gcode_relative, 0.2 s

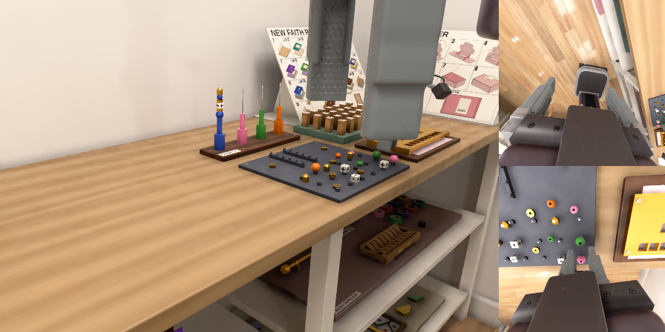R 144 -391 44, 5 -5 -100, -70 -71 0, 25. L 470 198 254, 0 0 -100, 0 -100 0, 94. Base. Camera 576 457 303, -15 -93 -33, -99 15 3

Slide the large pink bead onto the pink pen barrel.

T1 G91 G1 X-7.3 Y12.1 Z-0.9 A1.9 B2.3 C-0.8 S24.6
